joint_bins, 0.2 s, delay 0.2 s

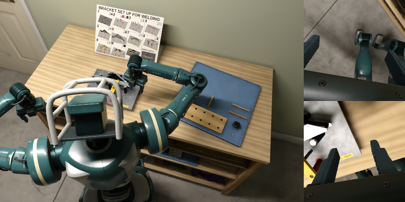R joints 83 57 -73 120 -88 101 106, 390 -226 133, 1 1 -100, -69 -73 -1, 53. L joints 102 70 -90 127 -79 97 -122, 347 269 156, 0 0 -100, 0 -100 0, 110. Torso joints 374. Base. Camera -363 -70 1200, 52 -17 -84, -29 -96 1

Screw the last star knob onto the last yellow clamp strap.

120 175 133 143 132 118 73 122 128 128 128 128 128 128 128 255 128 128 128 128
